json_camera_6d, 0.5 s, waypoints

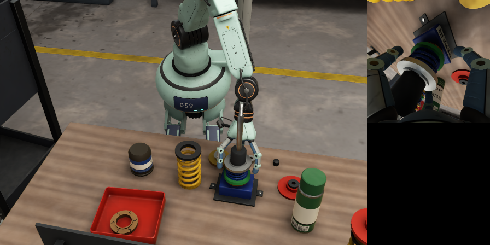R 179 135 1346, -6 96 27, 95 -2 30, 112, tips 0 -65 146, 55 32 147, -55 32 147. Base. Camera 1097, -4 -76 -65
{"arm": {"position": [0.179, 0.135, 1.346], "rotation": [-0.292, -0.276, 0.916, 0.954, -0.019, 0.298], "gripper": 0.112, "thumb": [0.000, -0.065, 0.146], "index": [0.055, 0.032, 0.147], "middle": [-0.055, 0.032, 0.147]}, "base": [0.000, 0.000, 0.000]}

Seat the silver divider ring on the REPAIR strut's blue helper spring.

{"arm": {"position": [0.177, 0.135, 1.346], "rotation": [-0.291, -0.276, 0.916, 0.954, -0.019, 0.298], "gripper": 0.091, "thumb": [0.000, -0.052, 0.146], "index": [0.043, 0.024, 0.147], "middle": [-0.043, 0.024, 0.147]}, "base": [0.000, 0.000, 0.000]}
